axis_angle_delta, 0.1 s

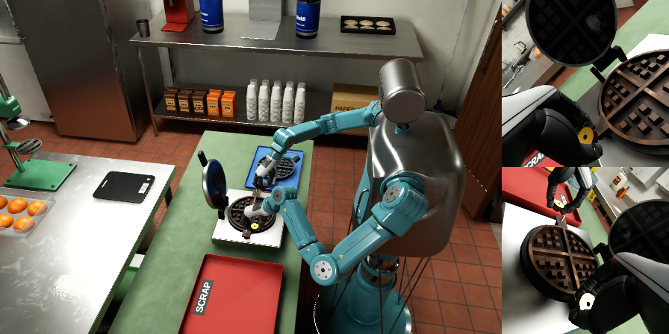R 507 -116 106, 0 0 -100, 71 70 0, 15, tips 15 30 124, 21 59 125, 4 60 125. L 511 110 108, 1 -1 -100, -100 0 -1, 19, tips 15 -28 124, 21 -62 125, 4 -63 125. Base. Camera 328 1083 1221, 15 -75 -64, -98 -18 -2

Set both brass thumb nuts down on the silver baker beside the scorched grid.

right position: -4.1 0.4 -0.5; rotation: 0.03 0.97 0.24 0.3; gripper: 0.0; thumb: 0.0 1.3 -0.4; index: -0.1 -0.9 -0.3; middle: 0.1 -0.5 -0.2
left position: -4.1 -0.4 -0.4; rotation: 0.42 0.90 0.08 0.3; gripper: 0.4; thumb: 0.1 -1.3 -0.3; index: 0.0 1.0 -0.3; middle: 0.0 0.5 -0.2
base: 0.0 0.0 0.0
